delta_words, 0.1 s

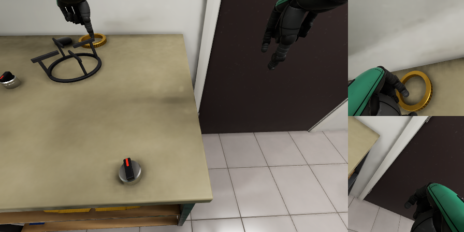R 202 165 307, 1 100 0, 14 -1 99, 33, tips 15 13 125, 15 80 126, 6 44 74, -10 40 66, -21 39 60. L -290 227 564, 1 100 0, 53 0 -85, 18, tips 15 -24 124, 15 -69 126, 7 -44 74, -10 -40 66, -22 -39 59. Base. Camera 284, 1 77 64, 100 -1 0

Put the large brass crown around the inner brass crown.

R right 0 open 1t500500500i500500500m500500500r500500499l500500500 L down 33 away 5 tipaway 0t500500500i500500500m500501500r500500500l500500500 B500500500
